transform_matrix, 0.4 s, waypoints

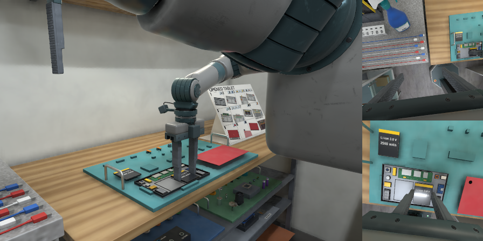R 440 -64 30, 0 0 -100, -3 -100 0, 57. L 439 366 350, 0 0 -100, 0 -100 0, 128. Base. Camera -35 497 345, 65 -74 -20, -75 -66 0
right matrix: 1.000 -0.028 0.003 0.440 -0.028 -1.000 0.001 -0.064 0.003 -0.001 -1.000 0.030; gripper: 0.057
left matrix: 1.000 0.001 -0.002 0.439 0.001 -1.000 -0.001 0.366 -0.002 0.001 -1.000 0.350; gripper: 0.128
base: 0.000 0.000 0.000

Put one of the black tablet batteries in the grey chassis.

right matrix: 1.000 -0.028 0.003 0.439 -0.028 -1.000 0.000 -0.063 0.003 0.000 -1.000 0.030; gripper: 0.072
left matrix: 1.000 0.001 -0.001 0.439 0.001 -1.000 0.001 0.366 -0.001 -0.001 -1.000 0.350
